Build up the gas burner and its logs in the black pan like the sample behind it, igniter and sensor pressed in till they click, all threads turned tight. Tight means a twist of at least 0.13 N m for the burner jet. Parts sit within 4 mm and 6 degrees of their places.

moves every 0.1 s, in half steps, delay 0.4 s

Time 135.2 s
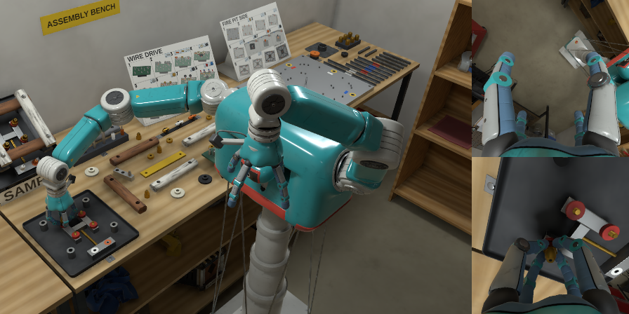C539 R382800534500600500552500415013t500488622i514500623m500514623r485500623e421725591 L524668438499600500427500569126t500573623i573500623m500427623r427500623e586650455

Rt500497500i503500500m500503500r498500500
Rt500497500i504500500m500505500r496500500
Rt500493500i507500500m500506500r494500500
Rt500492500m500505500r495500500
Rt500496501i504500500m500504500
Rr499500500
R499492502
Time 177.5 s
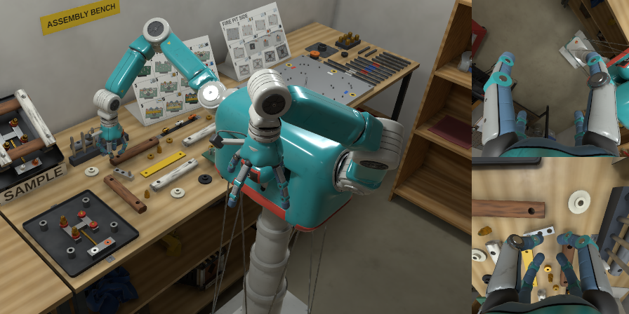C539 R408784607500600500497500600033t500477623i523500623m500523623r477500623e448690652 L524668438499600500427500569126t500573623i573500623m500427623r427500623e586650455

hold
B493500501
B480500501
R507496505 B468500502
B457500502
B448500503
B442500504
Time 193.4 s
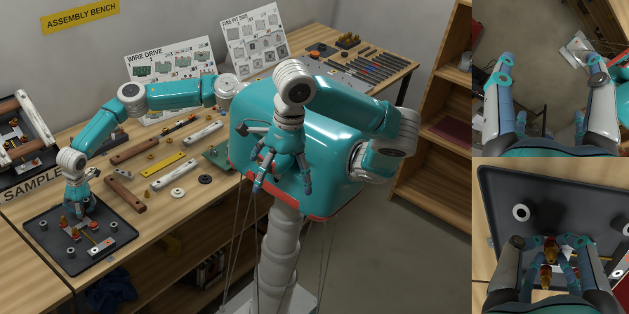C539 R393800545500600499528499404029t500479623i521500623m500521623r479500623e432726604 L536668449499600500427499568126t500573623i573500623m500427623r427500623e597650467

R502498501500394500500
R502496501500394500500
R501496503500394500500
R499498502498396499500
R499498502498394499500
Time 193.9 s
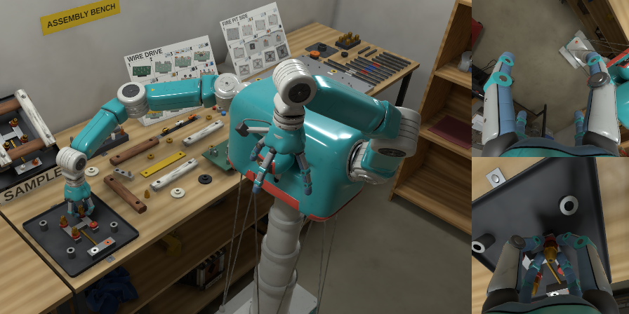C539 R393800545500600500596500473029t500479623i521500623m500521623r479500623e432726604 L536668449499600500427499568126t500573623i573500623m500427623r427500623e597650467

R502498501499394502500
R502496501499394502500
R502496501500396500500
R501496503500396500500
R502498501500394500500
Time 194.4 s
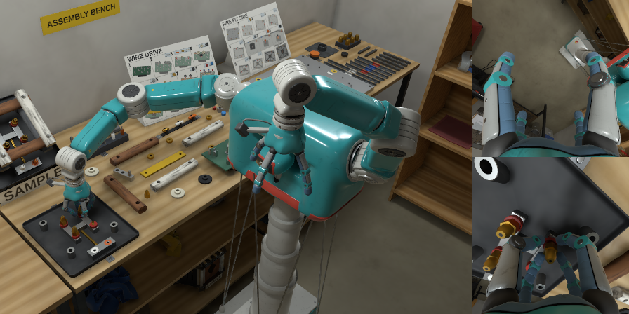C539 R393800545501600499575500567029t500479623i521500623m500521623r479500623e432727604 L536668449499600500427499568126t500573623i573500623m500427623r427500623e597650467

R502498501500394500500
R502496501500394500500
R501496503500394500500
R501496503500396500500
R500498500498394499500
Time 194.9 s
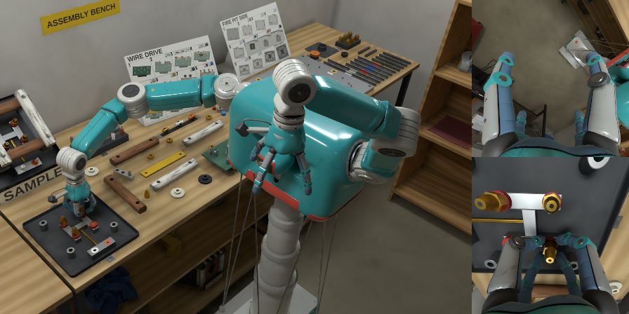C539 R393800545500600499484501599029t500479623i521500623m500521623r479500623e432727604 L536668449499600500427499568126t500573623i573500623m500427623r427500623e597650467

R500498500498394499500
R502496501500394500500
R502496501500394500500
R502496501500402500500
R502498501500440500500
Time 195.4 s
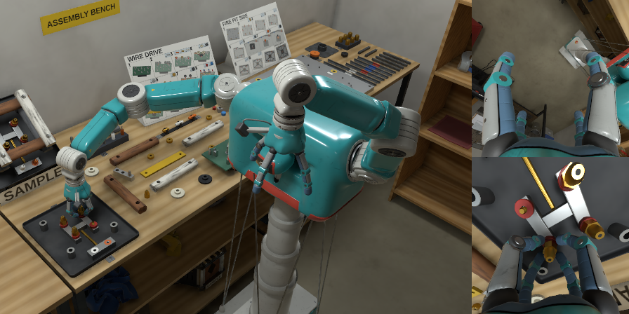C539 R393800545500600499408501539029t500479623i521500623m500521623r479500623e432727604 L536668449499600500427499568126t500573623i573500623m500427623r427500623e597650467

R501498503500478500500
hold
hold
Rt500504500i496500500m500495500r503500500
Rt500505500i495500500r504500500
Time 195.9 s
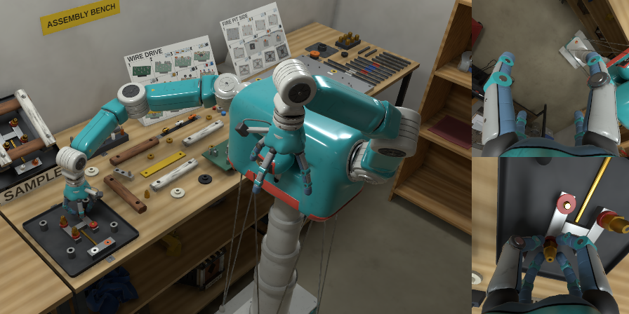C539 R393800545500600499407500463029t500479623i521500623m500521623r479500623e432727604 L536668449499600500427499568126t500573623i573500623m500427623r427500623e597650467

Rt500505500i495500500m500494500r504500500
Rt500505500i494500500m500494500r504500500
Rt500501500i494500500m500494500r504500500
Ri499500499m500499499r505500500
Rt500500499i500500499r505500500
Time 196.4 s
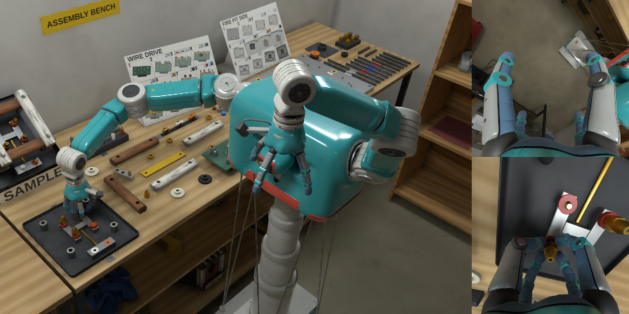C539 R393800546500600499407500463021t500483623i518500623m500518624r482500623e432727604 L536668449499600500427499568126t500573623i573500623m500427623r427500623e597650467

Rt500507497i490500496m500490495r506500497
Rt500515493i478500489m500478489r517500490
Rt500518491i474500485m500474485r521500486
R500496500500508500500
R500496500500546500500t500516491
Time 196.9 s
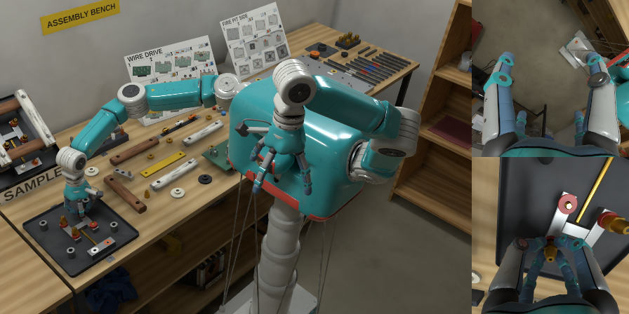C539 R393800546500600499407500463019t500483623i516500624m500516624r486500624e432727604 L536668449499600500427500568126t500573623i573500623m500427623r427500623e597650467

R502496501499584502500m500476486
R502496501499602502500
R500496500500606500500
R500496500500606500500e498494495
R500496500500606500500
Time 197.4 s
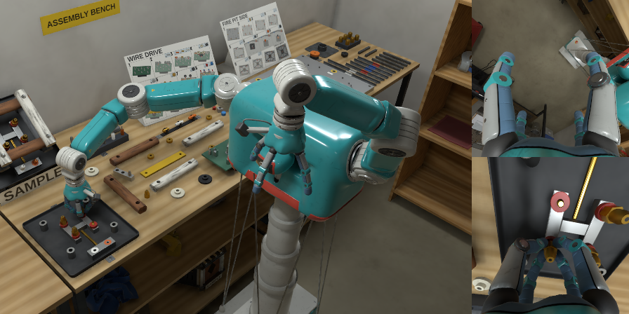C539 R393800546500600499401500487014t500486623i514500623m500514623r487500623e432727604 L536668449499600500427499568126t500573623i573500623m500427623r427500623e597650467

R500496500500608500500t500517490i475500484m501475484r522500485
R500496500500606500500t500519488i472500481m501472481r525500482
R500496500500606500500t500521487i470500478m501470479r527500480
R500496500500606500500t500522486i469500477m501469477r528500479
R499496502500606500500
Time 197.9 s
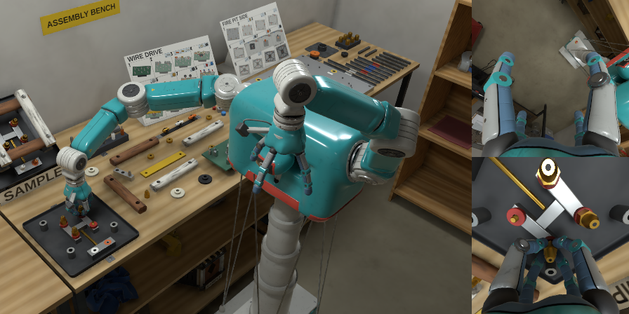C539 R393800546500600499435501576014t500486623i514500623m500514624r487500623e432726604 L536668449499600500427499568126t500573623i573500623m500427623r427500623e597651467

R499496502500608500500
R499496502500606500500
R499496502500606500500
R499496502500608500500
R499496502500606500500
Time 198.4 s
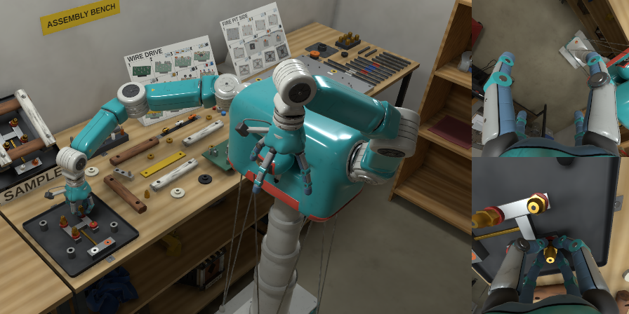C539 R393800545501600499530501595014t500486623i513500623m500513623r487500622e432726604 L536668449499600500427499568126t500573623i573500623m500427623r427500623e597651467

R499496502502606501500
R499496502502606501500
R499496502500606500500
R499496502499606502500
R499496502500606500500
